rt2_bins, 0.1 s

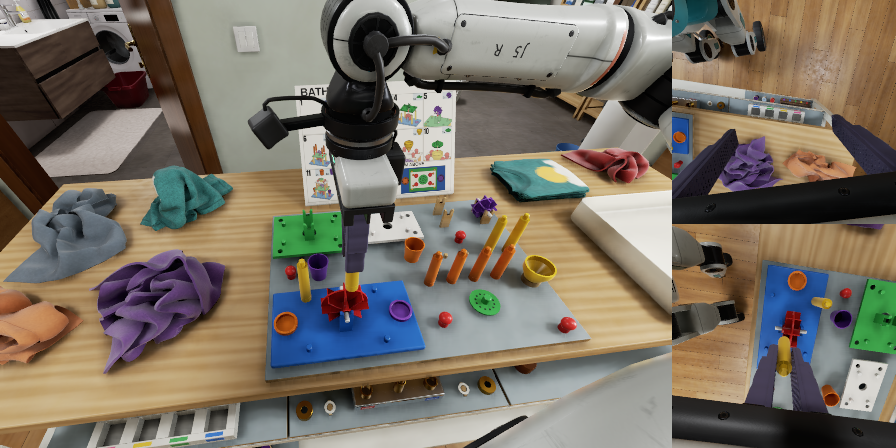R 379 -163 212, 0 -1 -100, 96 -29 0, 17. L 330 329 355, 0 0 -100, 0 100 0, 128. Base. Head -24 43. Camera 146 -34 519, 67 -30 -68, -41 -91 0

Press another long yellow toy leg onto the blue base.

0 125 144 120 128 128 128 254 128 128 128 128 128 128 0 128 128 128 128 128
